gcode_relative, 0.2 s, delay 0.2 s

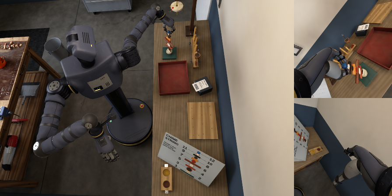R 497 -74 1363, 0 0 -100, 100 0 0, 96, tips 15 -12 123, 21 106 124, 4 106 125, -13 107 122, -28 104 102. L -228 631 1094, 0 0 -100, -76 -65 0, 21, tips 18 -28 124, 25 -64 125, 7 -64 125, -10 -43 56, -22 -42 51. Camera 783 125 2424, -39 7 -92, 43 90 -12

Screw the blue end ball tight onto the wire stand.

T2 G91 G1 X0.0 Y0.0 Z0.0 A0.0 B0.0 C0.0 S28.2
T2 M100 (thumb) -1.1 -0.1 0.0
T2 M100 (index) -0.8 -0.3 1.0
T2 M100 (ring) 0.1 -0.2 3.4
T2 M100 (little) 0.4 0.4 1.9
